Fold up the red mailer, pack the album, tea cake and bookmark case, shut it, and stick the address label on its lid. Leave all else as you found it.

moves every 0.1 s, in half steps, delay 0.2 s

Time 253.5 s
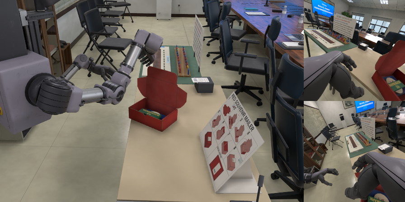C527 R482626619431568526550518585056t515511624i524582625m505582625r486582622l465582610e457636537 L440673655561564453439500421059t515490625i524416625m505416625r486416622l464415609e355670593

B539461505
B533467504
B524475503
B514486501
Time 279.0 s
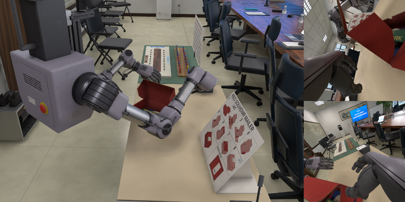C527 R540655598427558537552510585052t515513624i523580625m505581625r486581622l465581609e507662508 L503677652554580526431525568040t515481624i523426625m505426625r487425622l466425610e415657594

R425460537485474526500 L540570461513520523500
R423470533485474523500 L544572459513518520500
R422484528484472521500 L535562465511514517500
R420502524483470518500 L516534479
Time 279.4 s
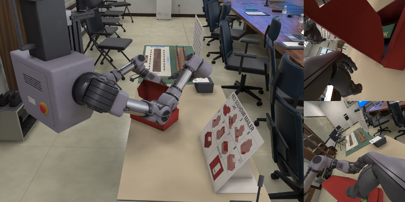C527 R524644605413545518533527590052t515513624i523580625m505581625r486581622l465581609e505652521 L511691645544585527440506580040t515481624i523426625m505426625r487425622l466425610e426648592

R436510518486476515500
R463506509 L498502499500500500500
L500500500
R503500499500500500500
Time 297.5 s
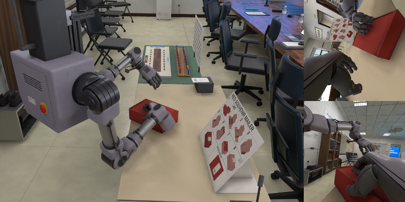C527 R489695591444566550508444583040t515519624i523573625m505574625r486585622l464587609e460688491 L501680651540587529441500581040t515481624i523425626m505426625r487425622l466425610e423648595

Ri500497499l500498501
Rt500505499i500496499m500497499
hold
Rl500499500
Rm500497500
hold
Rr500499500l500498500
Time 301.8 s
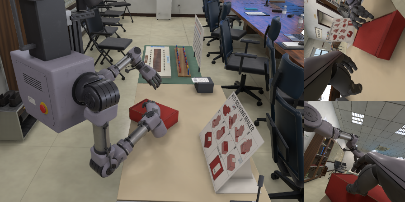C527 R489690588466555576512422562043t515519625i523575626m505580626r485592622l463590608e449690480 L501680651540587529441500581040t515481624i523425626m505426625r487425622l466425610e423648595

R498494492526516486500i500500501m500499500r500499500l500498501
R499496494517510492500i500499500
Rm500497500r500497500
R502500501
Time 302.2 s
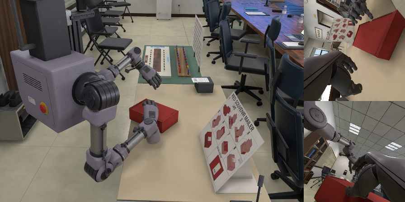C527 R489688587480543588510411545052t515515625i523580626m505584626r485596622l463592608e445691474 L501680651540587529441500581040t515481624i523425626m505426625r487425622l466425610e423648595

R502500501500500500500m500497500r500497500l500499501
Rr500497500l500498501
R503502507r500497500l501497501
R506502513r500497500
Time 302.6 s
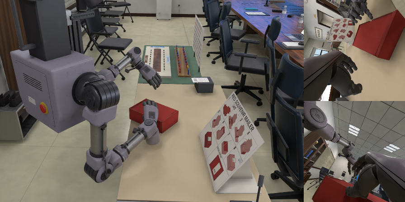C527 R489688587481542589510411544051t515514625i523579625m505581626r485592622l463591608e445691473 L501680651540587529441500581040t515481624i523425626m505426625r487425622l466425610e423648595

R507500514r500497500
R507500512r500497500l500499500
R504500508
R503500507r500498500
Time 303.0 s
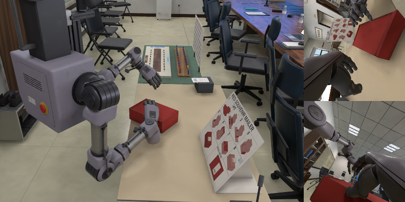C527 R490688589481542589510411544050t515514625i523579625m505580626r485589622l463588609e446691475 L501680651540587529441500581040t515481624i523425626m505426625r487425622l466425610e423648595

R503500507r500497500l500498500
R504502505r500497500
Rr500497500l500498500
R502500501r500497500l501497500
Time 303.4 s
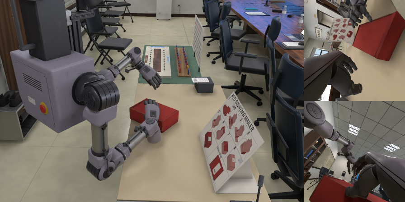C527 R491688590481542589510411544051t516514625i523579625m505580626r486585622l464586609e447691476 L501680651540587529441500581040t515481624i523425626m505426625r487425622l466425610e423648595

Rr500497500l501496500
Rt498501499r500497500l501496500
Rr500497500
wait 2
R502498501
hold
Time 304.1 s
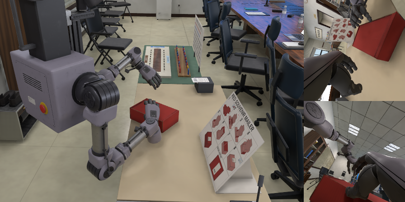C527 R491688590481542589510411544051t515514624i523579625m505580626r486580622l465580609e447691476 L501680651540587529441500581040t515481624i523425626m505426625r487425622l466425610e423648595

hold
R502500501t499502500
hold
Rt499502501
R501498503
R501496503
R501496503
R502496501
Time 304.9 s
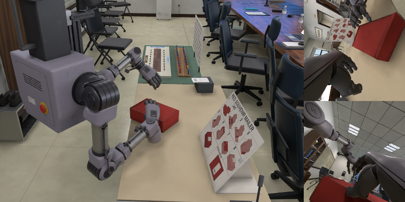C527 R491688590481542589510411544050t515515625i523579625m505580626r486580622l465580609e447691477 L501680651540587529441500581040t515481624i523425626m505426625r487425622l466425610e423648595

R503496502
R502496504t500502499
hold
R501496503t501500499
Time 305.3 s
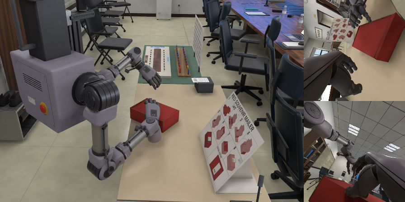C527 R492687591481542589510411544050t514514625i523579625m505580626r486580622l465580609e448691477 L501680651540587529441500581040t515481624i523425626m505426625r487425622l466425610e423648595

hold
R502496501
R500498500
R500498500
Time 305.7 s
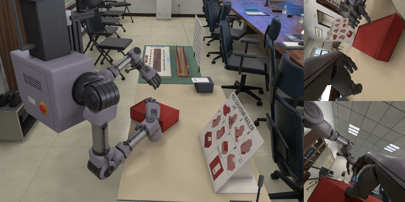C527 R492687591481542589510411544050t515515624i523579625m505580626r486580622l465580609e448691478 L501680651540587529441500581040t515481624i523425626m505426625r487425622l466425610e423648595

Rt500499501
hold
hold
R502464487 L472504474490500501500t500502500i500498500m500498500r500498500l500498500
R504428476500496500500 L441510447479500503500
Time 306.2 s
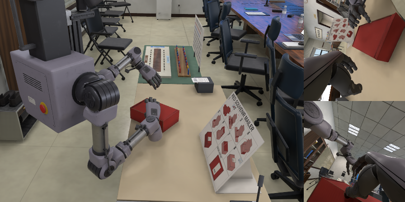C527 R492686591481542589510411544051t515514625i523579625m505580626r486580622l465580609e448691478 L501680651540587529441500581040t515481624i523425626m505426625r487425622l466425610e423648595

R499406483499486494500 L422516432472502503500r500499500
R497406498498476489500 L425514432473502501500
R500402507494472487500 L427512436473502501500
R499406502489472483500 L429512437472502503500
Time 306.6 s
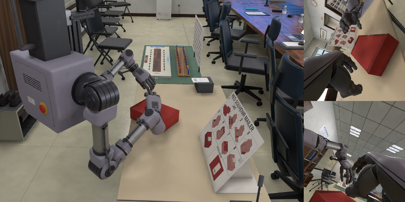C527 R492672588476543587505411545051t515514625i523579625m505580626r486579622l465580609e449691478 L489682640539590517441511580044t515483624i523424626m505424625r487423622l466423610e416658591

R498406492485474483500 L426516430469502504500
R500412486480478482500 L430514428470500502500
R506414480476484482500 L436516422469498499500
R510418473474490481500 L447516417469496496500
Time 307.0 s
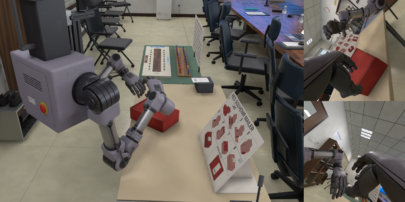C527 R491653587465553577486416552051t515514625i523579625m505580626r486579622l465580609e462689488 L474684626538592499441525577044t515483624i523424626m505424625r487424622l466423610e403671587

R515422467472498481500 L454516413469494496500
R518426462472504481500 L459516409469494496500
R521432461472510484500 L463520411470492495500
R522438462475514486500 L468528417470492495500
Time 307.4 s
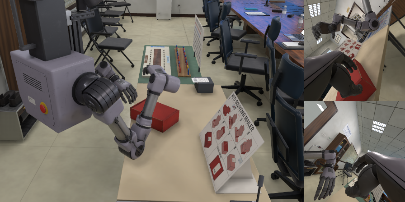C527 R494636581470572563472430566051t515514625i523579625m505580626r486579622l465580609e477683499 L464687608541590482439541568044t515483624i523424626m505424625r487424622l466423610e387681579

R515460474484510492500 L480544436473494494500
L494558458477494495500
L505568477482494495500
L513564492486496496500
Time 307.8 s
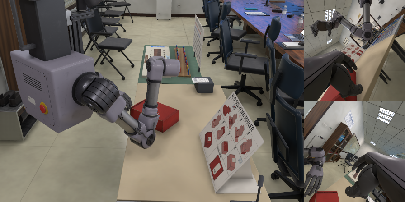C527 R498626574481582554473443577051t515514625i523579625m505580626r486579622l465580609e489674507 L459694592545583468438555555044t515483624i523424626m505424625r487424622l466423610e373687567

L518544512
L522522529498498499500
L519504541503496502500
L513500547506494506500
